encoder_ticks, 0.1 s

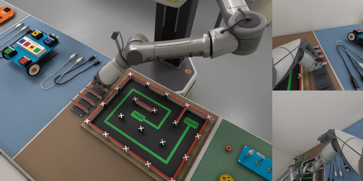R joints 33 50 15 106 -93 68 -109, 597 -246 343, 15 97 -19, 98 -17 -10, 104, tips 9 -10 133, 25 112 135, 7 113 135, -11 113 131. L joints 78 57 -78 98 -115 38 -99, 668 60 57, 0 -52 -85, -100 0 0, 7, tips 16 -34 134, 17 -67 135, 7 -47 80, -11 -43 71. Torso joints 595. Base. Camera 995 495 739, -45 -34 -82, -58 82 -2
2426,2615,2213,3252,990,2825,811,104,9,-10,133,25,112,135,7,113,135,-11,113,131,2932,2697,1159,3159,743,2482,917,7,16,-34,134,17,-67,135,7,-47,80,-11,-43,71,595,0,0,2048

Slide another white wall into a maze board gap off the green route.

2426,2615,2213,3252,990,2825,811,104,9,-10,133,25,112,135,7,113,135,-11,113,131,2929,2696,1159,3157,740,2480,918,7,15,-34,134,16,-68,135,7,-47,80,-11,-43,71,595,0,0,2048
